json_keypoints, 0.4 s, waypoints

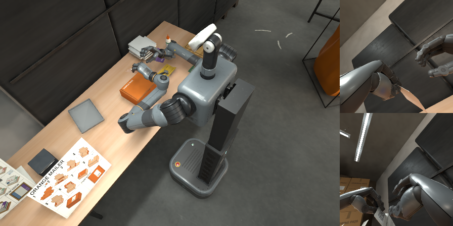R 564 -106 1136, -1 100 0, 51 1 86, 31, tips 16 23 124, 26 70 125, 6 70 124, -15 71 121. L 556 -3 1133, 83 5 -56, -55 -8 -83, 0, tips 16 -44 122, 24 -52 125, 6 -53 124, -13 -48 121. Base. Camera -260 629 2237, 34 -39 -86, -79 -61 -4
{"right": {"points": [565.4, -226.1, 1136.6, 550.9, -106.3, 1114.4, 576.6, -105.9, 1158.2], "thumb": [16.5, 23.0, 123.9], "index": [25.7, 70.5, 124.7], "middle": [5.6, 70.3, 124.3], "ring": [-14.7, 71.0, 120.7]}, "left": {"points": [456.8, -9.2, 1199.9, 550.6, -4.2, 1124.6, 561.7, -2.5, 1141.1], "thumb": [15.8, -43.5, 122.1], "index": [24.0, -52.4, 124.6], "middle": [5.6, -53.5, 124.2], "ring": [-12.7, -48.3, 121.3]}, "base": [0.0, 0.0, 0.000]}

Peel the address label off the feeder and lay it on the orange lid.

{"right": {"points": [564.2, -226.1, 1135.7, 550.3, -106.1, 1114.1, 576.5, -106.0, 1157.8], "thumb": [16.3, 22.4, 123.6], "index": [25.6, 70.9, 124.8], "middle": [5.6, 70.4, 124.3], "ring": [-15.0, 71.1, 120.7]}, "left": {"points": [456.2, -8.4, 1200.6, 550.2, -4.5, 1125.4, 561.4, -2.1, 1142.2], "thumb": [20.5, -59.6, 115.1], "index": [22.9, -40.2, 119.4], "middle": [5.6, -48.1, 121.8], "ring": [-13.0, -48.9, 121.3]}}
